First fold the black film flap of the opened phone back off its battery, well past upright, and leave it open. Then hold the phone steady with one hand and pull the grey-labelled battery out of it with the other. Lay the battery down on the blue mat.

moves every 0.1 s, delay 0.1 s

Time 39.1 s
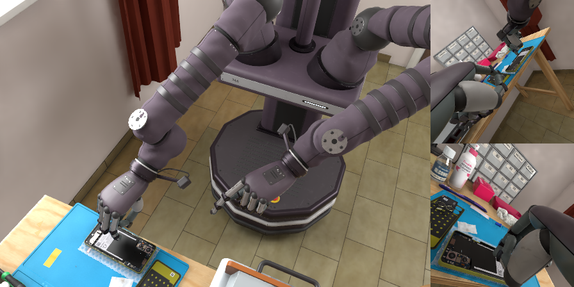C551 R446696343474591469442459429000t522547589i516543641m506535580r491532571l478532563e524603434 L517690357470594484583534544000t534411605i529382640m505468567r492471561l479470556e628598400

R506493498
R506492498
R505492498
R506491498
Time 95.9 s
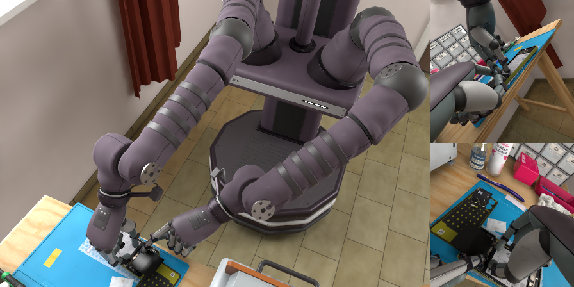C551 R452701336516599501453509412006t515522640i517549636m507535580r491532570l478532563e509624427 L476710342464592483582540542000t534411605i529385641m505468567r492471561l479470556e591624387

Ri498511504 Li497521505
R500500501i498512504
Li497521505
Li497520505
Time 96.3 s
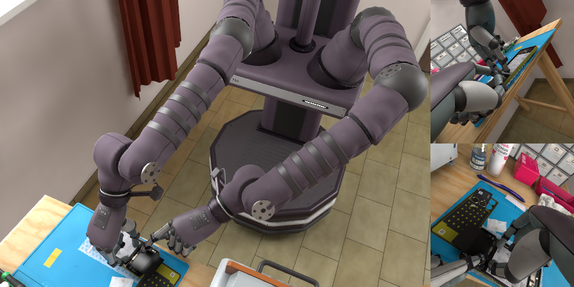C551 R452701336516599501453509412011t515522640i515561641m507535580r491532570l478532563e509624427 L477710342464592483582540542000t534411605i529384641m505468567r492471561l479470556e591624387

R500499500
R499498500
R498496499i500501500 Li497520505
R496496496 Li497519505
R495496494
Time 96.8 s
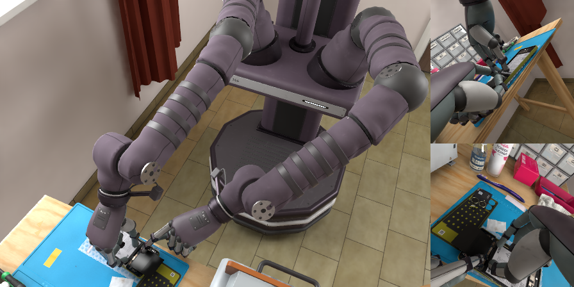C551 R452700335517599501453509412012t515522640i515562641m507535580r491532570l478532563e509624427 L477710342464592483582539542000t534411605i529384641m505468567r492471561l479470556e591624387

R495500494
R496503496 Li497519504
R498505499
R500505501
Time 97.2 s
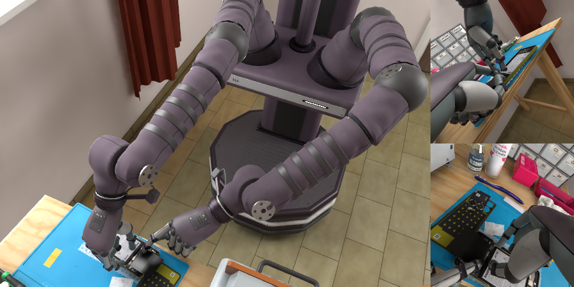C551 R450701334517599501453509412012t515522640i515562641m507535580r491532570l478532563e506627426 L477710342464592483582539542000t534411605i529383640m505468567r492471561l479470556e591624387

R501503503 Li497519505
R502501504
R503500504e506500499
R503500505
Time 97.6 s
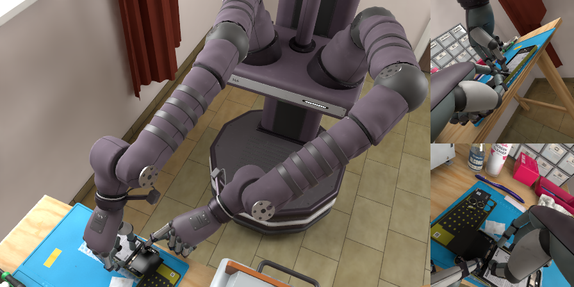C551 R451702334516599501453509412013t515522640i515564641m507535580r491532570l478532563e507626426 L477710342464592483582539542000t534411605i529383640m505468567r492471561l479470556e591624387

hold
R502500504i500498500
R501501503i501496499 Li498519506
hold
